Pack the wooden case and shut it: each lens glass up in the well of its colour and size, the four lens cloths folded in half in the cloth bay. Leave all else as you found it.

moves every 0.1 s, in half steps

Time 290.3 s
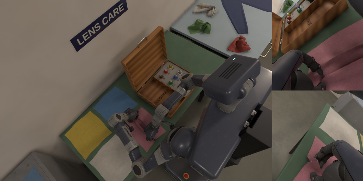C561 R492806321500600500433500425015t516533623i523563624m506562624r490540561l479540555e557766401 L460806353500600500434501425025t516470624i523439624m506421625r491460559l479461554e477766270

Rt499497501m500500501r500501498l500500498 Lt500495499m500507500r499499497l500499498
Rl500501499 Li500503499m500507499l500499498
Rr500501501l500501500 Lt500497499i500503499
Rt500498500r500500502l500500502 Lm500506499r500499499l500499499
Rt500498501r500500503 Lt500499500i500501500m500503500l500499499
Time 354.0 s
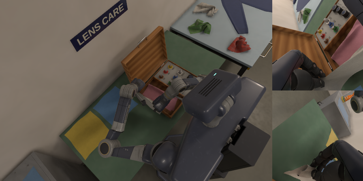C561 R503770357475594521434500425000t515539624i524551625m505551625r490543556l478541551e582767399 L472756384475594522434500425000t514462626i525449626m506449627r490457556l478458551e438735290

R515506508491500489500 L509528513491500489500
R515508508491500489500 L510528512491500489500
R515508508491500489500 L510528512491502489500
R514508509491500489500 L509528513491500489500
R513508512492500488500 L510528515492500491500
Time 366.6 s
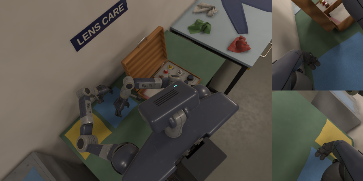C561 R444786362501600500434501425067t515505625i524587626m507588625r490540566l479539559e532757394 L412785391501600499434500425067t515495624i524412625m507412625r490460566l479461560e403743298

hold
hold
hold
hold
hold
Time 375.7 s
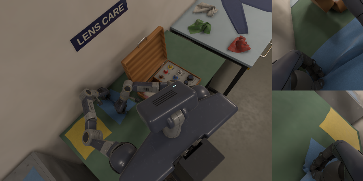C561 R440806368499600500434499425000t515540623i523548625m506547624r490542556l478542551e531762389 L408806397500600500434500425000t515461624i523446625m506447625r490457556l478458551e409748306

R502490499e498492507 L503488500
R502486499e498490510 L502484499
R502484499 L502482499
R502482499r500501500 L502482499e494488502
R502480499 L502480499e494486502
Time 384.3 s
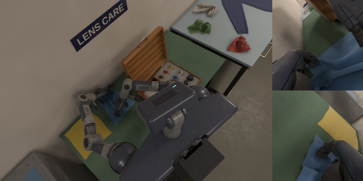C561 R439806371499600500434499425076t515502625i523592626m506594625r490541565l479539559e531762389 L407803397514598515435520427081t515501625i524405625m506405626r490460566l479461559e409752301

L503498497
hold
hold
L502498499
hold
hold
L503498500
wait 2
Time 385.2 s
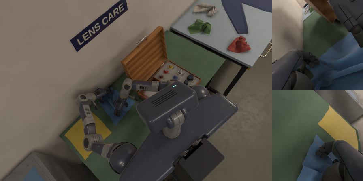C561 R439806371499600500434499425076t515502625i523592626m506594625r490541565l479539559e531762389 L407802397514598515435520427081t515501625i524405625m506405626r490460566l479461559e409752301

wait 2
L502500499
L502504499
L503504497503500500500
L503504497
L500502497
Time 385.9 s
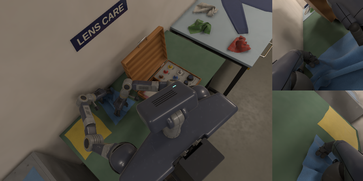C561 R439806371499600500434499425076t515503625i523592626m506594625r490541565l479539559e531762389 L407804397514598516435521427081t515501625i524405625m506405626r490460566l479461559e409753301

L502502499
L502502499
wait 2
L499502496
L498502494
L495502491t500501499
L493504485e493496495
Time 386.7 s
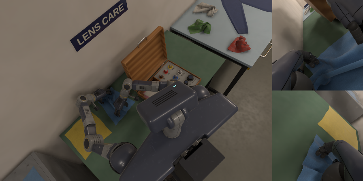C561 R439806371499600500434499425076t515503625i523592626m506594625r490541565l479539559e531762389 L407804396514598516435521427078t515498625i524405625m506405626r490460566l479461559e409753300

L490504482t500504499
Rt500499500 L487502482t500506499
L489504481499500498500t500507499
L489504481
L489504481t500507500
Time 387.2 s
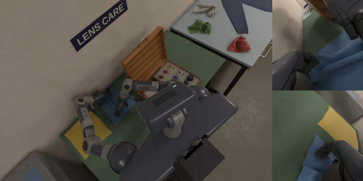C561 R439806371499600500434499425076t515502625i523592626m506594625r490541565l479539559e531761389 L404804392514598516435521427078t515498624i524405625m506405626r490460566l479461559e408753298

L487504479t501508500
L489504478
L489506478t501508499
L489506478t501508499
L489506478
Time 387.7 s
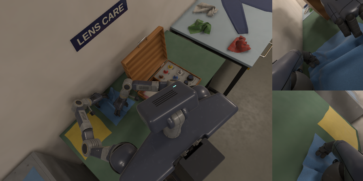C561 R439806371499600500434499425076t515502625i523592626m506595625r490541565l479539559e531761389 L401804388514598516435521427080t514500625i524405625m506405626r490460566l479461559e407754294

L489506478
L489506478t502508498
L491506481t502508498
L494506484
L495506488
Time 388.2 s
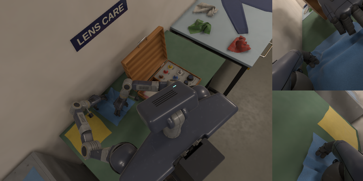C561 R439806371499600500434499425076t515502625i523592626m506594625r490541565l479539559e531761389 L398804384514598516435521427081t514501624i524405625m506405626r490460566l479461559e406755292

L496506490t502508499
hold
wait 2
Lt502507498
hold
R502500499 L500504494
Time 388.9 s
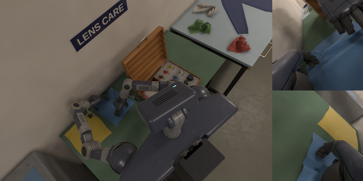C561 R439806371499600500434499425076t515502625i523592626m506594625r490541565l479539559e531761389 L398804383514598516435521427082t515502624i524405625m506405626r490460566l479461559e406755291

R502496499 L500502494t503506499
R502492499500500497500 L502496496
R500486500 L502490496
R499484498502500499500t500495500i500504500m500503500r500499501l500500501 L502486499t500499500
R502486499 L502488499t498495501
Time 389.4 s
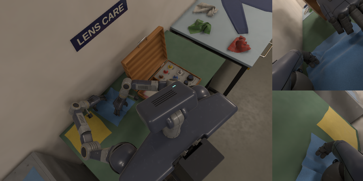C561 R439804371501600500434500425077t515502625i523593626m506594626r490541565l479539559e530760390 L398803383514598515435521427087t517507623i524405625m506405626r490460566l479461559e406755290

L502492499t498495501
R503496500 Lt498496501
R502498499i500501500
L504498499
hold
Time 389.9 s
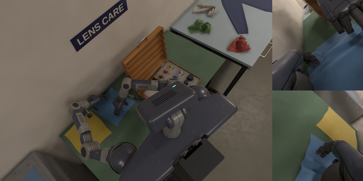C561 R439803371501600500434501425085t515497625i523597626m506597626r490540566l479539560e530760390 L398801383514598516435521427081t515501624i524405625m506405626r490460566l479461559e406754290

hold
L502498499
hold
R503500500
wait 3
Rt500508500i500493500m500492500 L504498502498500501500t500492500i500509500m500508500
Rt500511500i500489500m500489500 L507498505497498503500t500488500i500513500m500511500
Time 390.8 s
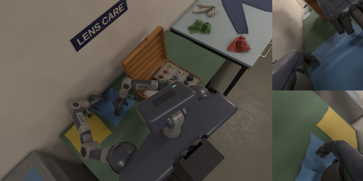C561 R439803371501600500434501425077t515501625i523593626m506593626r490540566l479539560e530760390 L398801383514598515435520427072t515497625i524410625m506410626r490460566l479461559e406754291

R503496497t500511500i500490500m500489500 L509498511495498504500t500489500i500512500m500512500
Rt500510500i500490500m500489500 L513498515494498505500t500491500i500505500m500505500
R504496499t500503500i500497500m500495500 L516496518492498507500t500497500i500504500m500505500e496486517
Rt500502500i500497500m500495500 L517496520492498509500t500497500e494484518
R503496497t500503500i500496500 L516496521492496509500t500498500m500503499
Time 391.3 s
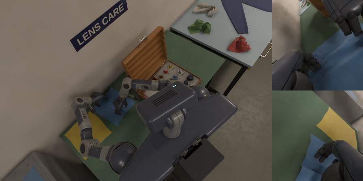C561 R439802371501600500434501425055t515511625i523583626m506580626r490540566l479539560e530760390 L401801388507599509436511424052t515487625i524420625m506420626r490460566l479461559e405752294

L516496521492496507500t501489499i500506500m500506499r500500498l500499498
Rt500501500i500499500m500498500 L517496520492498507500t500498500i500502500m500502500r499500500l500499500
R503498497t501509499i500496499m500496499r500501498l500500498 L517498520491498508500t500502500i500499500m500499500l500500501
Rt500501500i500500499m500501500r500501500l500500499 L516500518492498507500r500500501
R503500497m500502500l501500500 L513504515494498505500m500498500
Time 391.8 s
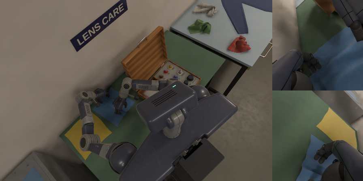C561 R440802370501600500434501425044t515518624i523578625m506577625r490540565l479539559e530760390 L404801393502600502437502422049t515485624i524421625m506422625r490460566l478461560e406749300

R502504499500500503500i500502500r500500501l500500501 L509508511t500501500
R502508499 L508512506500500503500
R502508499500500500500 L507512505
R502506499 L507510502
R502504499 L503506500
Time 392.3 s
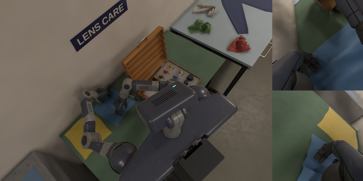C561 R440804370500600500434500425050t515515625i523580625m506579626r490541566l478539560e531761390 L406804395500600500438500422050t515486624i524421625m506421625r490460566l478461560e407749303

L502504499
R502502499
hold
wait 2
L502500499
R504502499 L502502499
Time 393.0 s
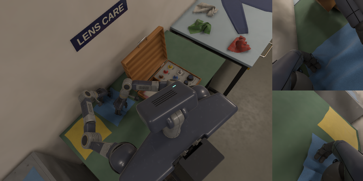C561 R440804370500600500434500425050t515515625i523580625m506579626r490541566l478539560e531761389 L406805395500600500438500422050t515486624i524421625m506421625r490460566l478461560e407749303

R504504499
R502504499 L502502499
R502504499 L502504499
R502504499 L503504497
L504502499499500498500
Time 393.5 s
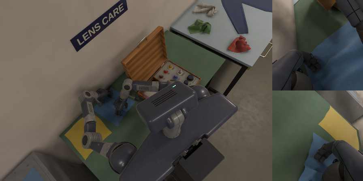C561 R440806370500600500434500425050t515515625i523580625m506579625r490541566l478539560e531762389 L406806395500600500438500422050t515486624i524421625m506421625r490460566l478461560e408749303

R502502499
L502500499
hold
hold
Rt500509500i500492501m500492500 Lt500491500i500508500m500508500
R502502499498500501500t500511500i500489501m500489500 L502502499503500500500t500495500i500502500m500502500
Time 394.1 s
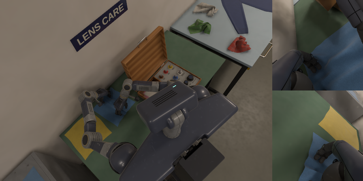C561 R440806370500600500434500425044t515517625i523576626m506577626r490541566l478539560e531762389 L406806395501600500438500422044t515483625i524424625m506424625r490460566l478461560e408749304

Rt500506499i500499500m500497499 Lt501484497i499507499m500507498r500500498l501500498
R502504499t501519496i499494498m500493498r500500498l501500498 Lt502473493i499512497m500511496r500500497
Rt503530492i499488497m500489496r500500497 Lt503471492i499514497m500513496l501500497
Rt503532491i499485497m500486496l501500497 Lt502480494i499512498m500511498r500500497l501500497
Ri499489497m500490497r500500497 Lt501490497i499509499m500508499r500500497
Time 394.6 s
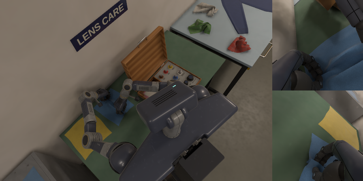C561 R440806370500600499434499425003t517544619i523563624m506562622r491541564l479539557e531762389 L406807395501600501438501422001t518454617i522438623m506438621r490460563l479461557e408750303

Rt500505499i500494499m500495500r499500497l501500497 Lt500498501i500505500r500500497l500500498
Rt499496503i500498501m500500502 Lt499504503i500502500m500502501r500500497l500500498
Rt499493504i500500501m500502502r500500497l500500498 Lt499506504i501501501m500500502l500500498
Rt499493504i500500501m500501502l500500498 Lt499507503i501499501r500499497l500499498
Rt499494503r500501497l500500498 Lt499506503i501499501m500499502l500499498
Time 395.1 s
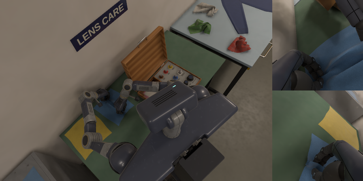C561 R440806370499600499434499425004t516541622i523560624m506560624r490540559l479539554e531762389 L406806395501600501438501422003t516459621i523442624m506441623r490459558l479460553e408750303

Rt499496502i501500501m500500501l500501499 Lt499505502l500499499
Rt500497501r499502500 Lt499504502i500498501m500499501r499499501l500499500
Rt500497501r500501502l500501502 Lt499503501r499499502l500500502
Rt500501500i500499500m500499500r500500503 Lt500501500i500500501m500501500r500500503l500500503
R503500497t500505498i500497499m500497499r500500501l500500501 Lt500496499i500502500m500503499r500500501l500500501
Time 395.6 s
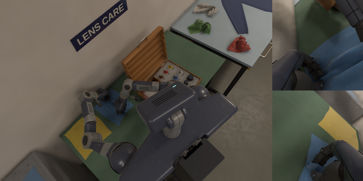C561 R440806370499600499434499425006t516538623i523560625m506559624r490542560l478540554e531762389 L406806395501600501438501422006t516462623i523441624m506441624r490459560l478460554e408750303

R502498499t500506498r500501498l500501498e500494506 Lt500495499i500502500r500499498l500499499
Rm500497499 Lr500499497l501499498
R503498500r500501497 Lt500497499i500502499m500502500l501499498
Rl500500498 Li500503499r500499498l500499498
Rr500500498
Rt500502500i500499500
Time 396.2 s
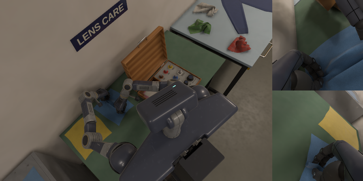C561 R440806370499600499434499425000t515542622i523558624m506556623r490543556l478541551e531762389 L406806395501600501438501422000t516457621i523444624m506444624r490457556l478458551e408750303

Lt500499500
Lm500501500
Ri499498500m500499500
Rt500502499m500498500 Lt500498500
Li500502500
Rt501503499i500497499
Lt500498499m500502499
Lt500497499i499503499
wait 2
R502498499
R502494499 L502496499
R500492497 L502492499
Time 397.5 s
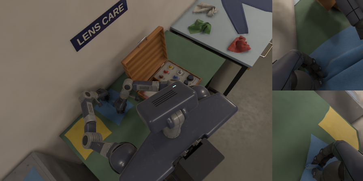C561 R440805370499600499434499425000t516543622i523556624m506556624r490543556l478541551e531761390 L406806395501600501438501422000t516456622i523445624m506445624r490457556l478458551e408750303

R500490497 L502488499i500502500
R502486499 L502484499
R502482499 L503480497m500502500
R502480499 L503478497i500502499
R503478497 L502478499497500500500
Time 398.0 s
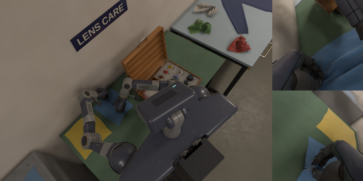C561 R440802370499600499434499425000t516543622i523556624m506556624r490543556l478541551e531760390 L406802395500600501438501422000t515456622i523446624m506446624r490457556l478458551e407749302

R502478496 L502478499t500503503i501502501m500502502r500503510l501503508e493484504
R500480497 L503478497e492486499
R502480499502500499500 L500478497t500500502i500503501m500503501
R502480499 L502480499t500498499i499502499m500502499r500500502
R502486499 L503486497t500492497i499504498m500505498r500499498l500500499
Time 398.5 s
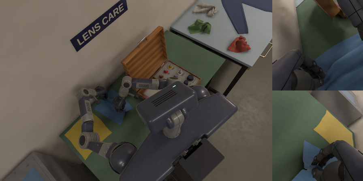C561 R440796370500600500434500425000t516543622i523556624m506556624r490543556l478541551e530759392 L406797395501600500438500422000t515458625i524448626m506449626r490460566l479461559e405746302

L503492497t500492497r500500497l501500497
Lt500496499i500502500m500503499r500500497
Lt500496499i499502500m499502499r500500497l500500498
L502500499t500498499i499500500m499500499
L503502497t500508500i501491501m500490500r500500501l500500501
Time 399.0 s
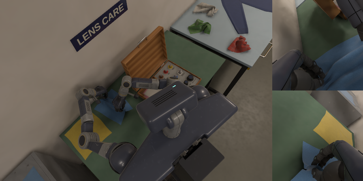C561 R440796370500600500434500425000t516543622i523556624m506556624r490543556l478541551e530758392 L406796395501600500438500422000t515458624i524448625m506449625r490460562l479461556e405746302

R502498499 L503506497500498500500t500520501i501481501m500478502
L503510497501496502500t500524500i501480500m500476500r500500502l500500504
L503512497503496500500t500519500i499485499r500500502l500500502
L503512497502496499500i499491499r500500502l500500502
L502512499r500500502
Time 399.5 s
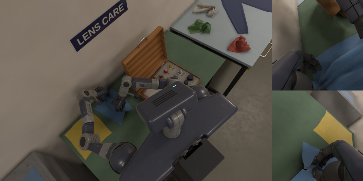C561 R440796370500600500434500425000t516543622i523556624m506556624r490543556l478541551e530758392 L406799395501600501440501420043t515482624i524425625m506424625r490460565l478461559e405748301

L502512499m500499500
L503512500i500499500
L503512500
L503512497
L502512496
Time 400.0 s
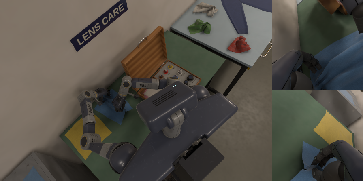C561 R440796370500600500434500425000t516543622i523556624m506556624r490543556l478541551e530758392 L406803395501600501440501420046t515484624i524423625m506423625r490460566l479461560e406749301

L502510499
L502506499
L502502499
L502500499
hold
hold
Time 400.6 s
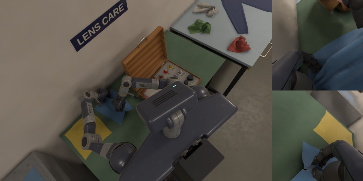C561 R440796370500600500434500425000t516543622i523556624m506556624r490543556l478541551e530758392 L406805395501600501440501420046t515484624i524423625m506423625r490460566l479461560e407750301

L502500499
L502502499
L503504497501498502500
L503504497
L502504499498500501500
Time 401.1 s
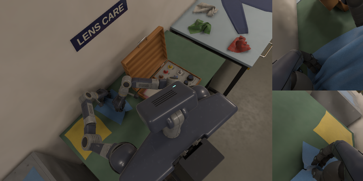C561 R440796370500600500434500425000t516543622i523556624m506556624r490543556l478541551e530758392 L406806395500600501441501419046t515484624i524423625m506423625r490460566l479461560e407751301

hold
L502502499
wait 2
Lt500491500i500508500m500508500
Lt500488500i500512500m500512500
Lt500487500i500512500m500512500
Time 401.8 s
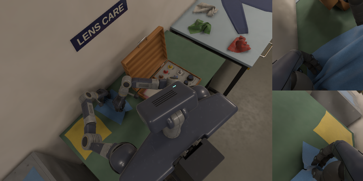C561 R440796370500600500434500425000t516543622i523556624m506556624r490543556l478541551e530758392 L406806395500600500441500419036t515481625i524429626m506430625r490460566l479461560e407750301

Lt500488500i500506500m500505500
Lt500493499i500504500m500504500
Lt500492499i500503500
Lt501486496i499506498m500505498r500500499l500500499
Lt502477493i498510497m500509496r500500497l501500497
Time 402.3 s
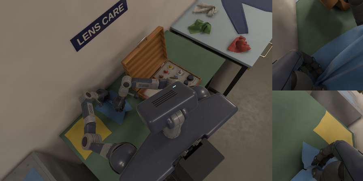C561 R440796370500600500434500425000t516543622i523556624m506556624r490543556l478541551e530758392 L406806395500600500441500419018t515471625i524438625m506438625r490460566l478461559e407750301

Lt502476492i498511497m500510496
Lt501487495i499506498m500506498r500500497l501499497
L503500497t500494498i500504499m500503500r500500497l501500497
Lt500498499i500502499m500501500l500500498
Lt499501501i500501501m500500501r500500497l500500498
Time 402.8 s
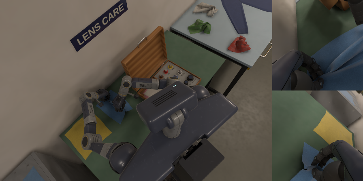C561 R440795370500600500434500425000t516543622i523556624m506556624r490543556l478541551e530758392 L406806395500600500441500419000t516459621i523444624m506443623r490460561l479461555e407750301

Lt499502502l500500498
Lt499503502i501500501m500499501r500499498l500499498
Lm500500501l500499499
Lr499499501l500499501
Lt500502500r499499502l500500502
Lr500500503l500501503
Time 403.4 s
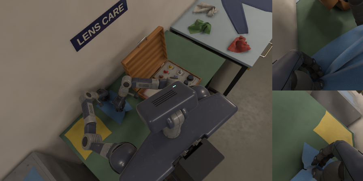C561 R440796370500600500434500425000t516543622i523556624m506556624r490543556l478541551e530758392 L406806395500600501441501419003t516462623i523445625m506443625r490459559l479459554e407750301

Lt500502501r500500503
Lr500501503l501501502
Ll501500502
Lt500502500r500500502
Lt500498499i500501500m500502499r500500501
Lt501494498i499503499m500504499r500499498l500500498
Lt501492498i499504499r500500497
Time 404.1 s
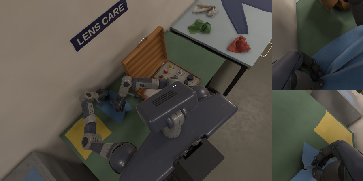C561 R440796370500600500434500425000t516543622i523556624m506556624r490543556l478541551e530758392 L407806395500600500441501419001t516461623i523445625m507445624r490459563l479460556e407750301

hold
L500502497r500500497l501499498
Lm499503499l501499498
Li500504499r500499497l500499498
Lr500499497l500500498
Lt500493498l500500498
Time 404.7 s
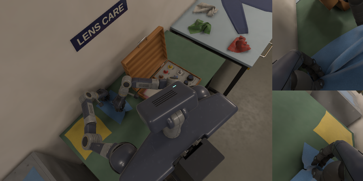C561 R440796370500600500434500425000t516543622i523556624m506556624r490543556l478541551e530758392 L406806395500600501441501419000t516461623i523445625m506445625r490459559l479459553e407750301

Ll500499498
Lr500499499
Li499504499m500504499
Lr499499499
hold
Lt501492498i499505499m500504498
L500502497
L500500497
R502498499 L500498497t501491497i499505498m500505498
L502494496
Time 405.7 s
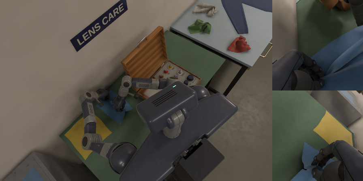C561 R440796370500600500434500425000t516543622i523556624m506556624r490543556l478541551e530758392 L406806395500600500441501419000t516461624i523446626m506446625r490457556l478458551e407750302

R502496499 L502488496
R503494497 L502482499
R502494496 L502478499
L502476499501502502500
R502494499 L502476499
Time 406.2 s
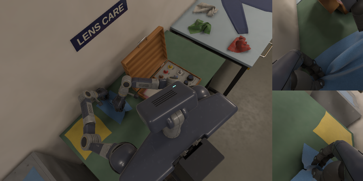C561 R440795369500600500434500425000t516543622i523556624m506556624r490543556l478541551e530758392 L406802395500600500440500420000t516461624i523446625m507446625r490457556l478458551e406749301

R503494497 L502478499
R503494497 L500478497
R503494497 L500478497497502500500
R500494497 L502478499e492482507
R500496497 L504478499
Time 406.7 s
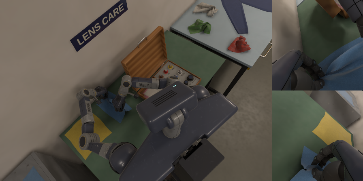C561 R440793369500600500434500425000t516543622i523556624m506556624r490543556l478541551e530758392 L406797395500600500439500421000t516461624i523446625m507446625r490457556l478458551e405746301

R503496497 L503482497
R503496497 L502486499
L502492499
hold
hold
R502498499 L502498499
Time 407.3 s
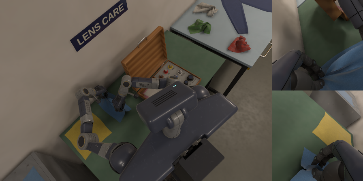C561 R440793369500600500434500425000t516543622i523556624m506556624r490543556l478541551e530758393 L406793395500600500439499421000t516461624i523446625m507446625r490457556l478458551e404745301

hold
hold
R503496497 L502494499
R503490497 L503490497
R503486497 L503486497
R505484496 L506482498500502500500
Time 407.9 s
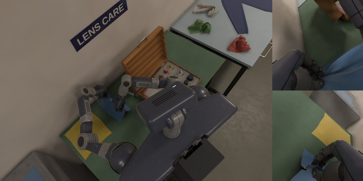C561 R440791369500600500434500425000t516543622i523556624m506556624r490543556l478541551e529757393 L406792394500600500439499421000t516461624i523446625m507446625r490457556l478458551e403745301

R506480495 L506478498
R506476495 L507476496
R508472493 L507472496
R509470489 L510468494503502500500
R512470487 L515468490
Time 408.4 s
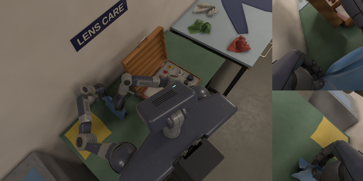C561 R442784367500600500434500425000t516543622i523556624m506556624r490543556l478541551e529756394 L408784394500600501438500422000t516461624i523446625m507446625r490457556l478458551e402743300

R520472483 L522470486500502500500
R528474481 L528474484499504498500e493492492
R534478475 L534478478
R537482473e521502503 L539482474500502500500
R537486473 L540486473500502500500
